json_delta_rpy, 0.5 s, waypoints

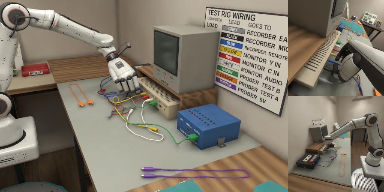R 669 -44 34, 31 -5 -95, -1 -100 5, 4, tips 24 49 155, 25 85 157, 9 62 101, -14 56 91, -31 56 84. Base. Camera 222 -1093 519, 39 83 -40, 90 -43 0

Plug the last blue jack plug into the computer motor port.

{"arm": {"position": {"x": -6.5, "y": 0.4, "z": 16.7}, "rotation": {"roll": 0.0, "pitch": 0.1, "yaw": -0.6}, "grip": 0.04, "thumb": {"thumb_x": -0.1, "thumb_y": -1.9, "thumb_z": -0.5}, "index": {"index_x": -0.1, "index_y": 1.1, "index_z": -0.6}, "middle": {"middle_x": 0.0, "middle_y": -0.1, "middle_z": 4.0}, "ring": {"ring_x": 0.0, "ring_y": 1.0, "ring_z": 1.4}, "little": {"little_x": 0.6, "little_y": 0.0, "little_z": 1.1}}, "base": {"forward": -0.6, "left": 0.0, "turn_left": 0.0}}
